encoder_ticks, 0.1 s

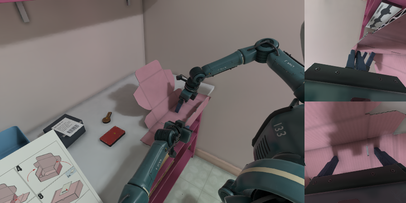R joints 110 31 -123 92 -85 55 -135, 556 -152 797, 28 7 -96, 22 -97 0, 110. L joints 63 46 -79 115 -92 30 -21, 423 -11 812, 18 -86 -47, 98 21 0, 6. Torso joints 246. Base. Camera 115 467 1359, 60 -54 -58, -68 -73 -2
3294,2403,648,3091,1077,2678,516,110,2762,2570,1145,3361,996,2385,1810,6,246,0,0,2048

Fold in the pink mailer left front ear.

3281,2402,643,3088,1079,2675,513,110,2763,2565,1144,3357,989,2384,1816,0,246,0,0,2048
